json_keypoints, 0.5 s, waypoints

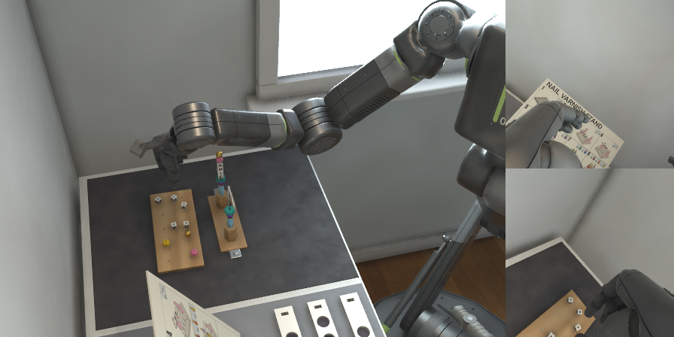R 462 -534 171, 8 5 -100, -21 -98 -6, 11, tips 15 28 125, 15 65 125, 6 43 74, -10 40 66, -22 39 60. L 511 105 386, -5 -98 -18, -100 5 1, 96, tips 15 12 123, 21 -106 124, 4 -106 125, -13 -107 122, -28 -104 102. Base. Camera 944 234 1088, -48 -51 -71, -73 69 0
{"right": {"points": [453.2, -539.8, 290.8, 465.5, -519.1, 172.2, 459.0, -549.6, 170.3], "thumb": [15.0, 28.0, 124.7], "index": [15.0, 65.0, 125.3], "middle": [6.4, 43.5, 74.2], "ring": [-9.7, 40.2, 66.2], "little": [-21.6, 39.4, 59.6]}, "left": {"points": [517.4, 223.5, 407.4, 453.3, 108.4, 387.0, 569.1, 102.5, 385.7], "thumb": [15.0, 12.0, 123.1], "index": [21.1, -105.6, 124.2], "middle": [4.0, -106.2, 125.3], "ring": [-12.6, -106.9, 121.5], "little": [-28.2, -104.4, 102.2]}, "base": [0.0, 0.0, 0.000]}

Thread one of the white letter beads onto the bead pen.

{"right": {"points": [462.9, -532.4, 177.0, 468.6, -518.5, 57.0, 456.7, -547.1, 57.1], "thumb": [14.9, 28.1, 124.7], "index": [15.4, 64.8, 125.3], "middle": [5.6, 43.5, 74.3], "ring": [-9.7, 40.2, 66.3], "little": [-21.2, 39.6, 59.7]}, "left": {"points": [517.2, 223.5, 407.3, 453.0, 108.4, 387.1, 568.9, 102.5, 385.8]}, "base": [0.0, 0.2, 0.000]}
